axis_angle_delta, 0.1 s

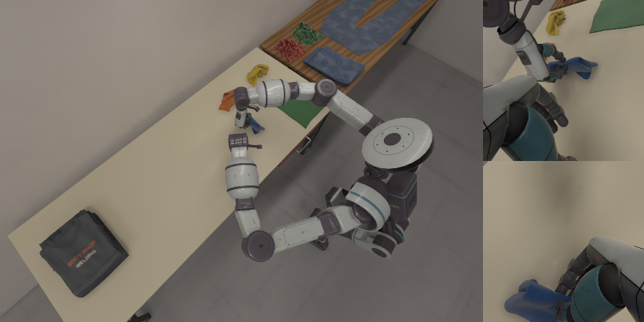R 847 76 906, -3 -62 -78, 3 78 -62, 6, tips 21 46 152, 30 72 153, 6 73 153. L 712 293 985, -12 11 -99, -69 70 16, 49, tips 21 -24 153, 30 -92 154, 6 -93 154. Base. Camera 314 772 2178, 27 -33 -90, -74 -67 2

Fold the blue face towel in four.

right position: 0.0 1.5 -0.9; rotation: -0.99 -0.12 0.00 0.7; gripper: 0.0; thumb: 0.1 0.7 -0.2; index: 0.0 -0.4 -0.1; middle: 0.0 -0.1 -0.1
left position: -0.2 0.7 0.1; rotation: 0.94 0.34 0.04 1.0; gripper: 4.9; thumb: 0.0 0.0 0.0; index: 0.0 0.0 0.0; middle: 0.0 -0.1 0.0
base: 0.0 0.0 0.0
